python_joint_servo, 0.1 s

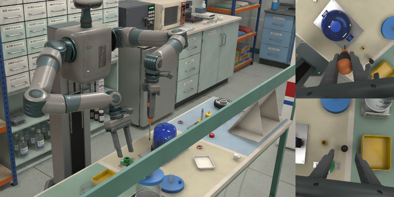R joints 70 53 -84 120 -125 81 73, 589 -272 104, 34 -2 -94, -7 -100 0, 58. L joints 99 4 -98 86 -80 84 132, 587 -88 239, -1 0 -100, 79 -61 -1, 29. Torso joints 735. Base. Camera 1623 -1442 1020, -57 73 -38, 78 63 3
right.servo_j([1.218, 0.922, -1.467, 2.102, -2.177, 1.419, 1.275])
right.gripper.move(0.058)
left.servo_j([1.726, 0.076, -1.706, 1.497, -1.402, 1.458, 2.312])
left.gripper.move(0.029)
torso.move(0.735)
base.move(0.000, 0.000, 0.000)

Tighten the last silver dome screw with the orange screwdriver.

left.servo_j([1.723, 0.046, -1.734, 1.377, -1.393, 1.448, 2.628])
left.gripper.move(0.019)
